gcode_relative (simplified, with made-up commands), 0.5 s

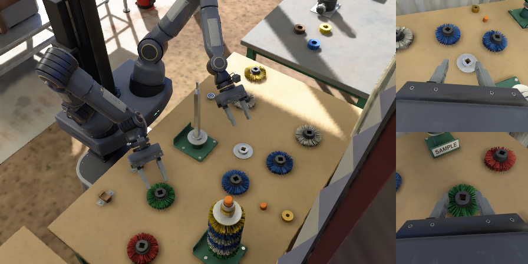R 450 -254 794, 72 -32 -62, -41 -91 0, 55. L 549 126 830, 73 -32 -60, -40 -92 0, 55. Base. Camera 971 -731 1894, -37 52 -77, 81 59 0

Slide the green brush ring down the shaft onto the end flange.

T1 G91 G1 X16.3 Y-6.6 Z-31.6
